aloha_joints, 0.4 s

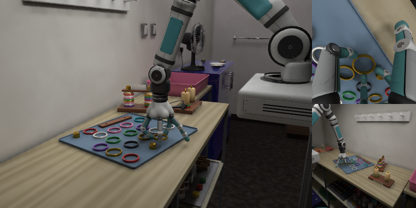R joints -6 37 123 -2 20 -72, 479 42 25, 0 -1 -100, 18 98 -1, 54, tips 0 -36 138, 103 -33 137, 20 28 136, -20 28 136, -105 -34 136. Torso joints 740. Base. Camera 36 965 443, 43 -86 -27, -89 -45 0
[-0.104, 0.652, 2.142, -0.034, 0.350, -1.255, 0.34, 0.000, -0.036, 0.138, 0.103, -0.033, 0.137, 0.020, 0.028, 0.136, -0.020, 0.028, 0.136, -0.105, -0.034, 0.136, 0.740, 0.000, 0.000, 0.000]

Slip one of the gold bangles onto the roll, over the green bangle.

[-0.022, 0.453, 2.174, -0.018, 0.516, -1.353, 0.25, 0.000, -0.033, 0.136, 0.100, -0.032, 0.139, 0.019, 0.026, 0.134, -0.019, 0.025, 0.134, -0.100, -0.033, 0.139, 0.741, 0.000, 0.000, 0.000]
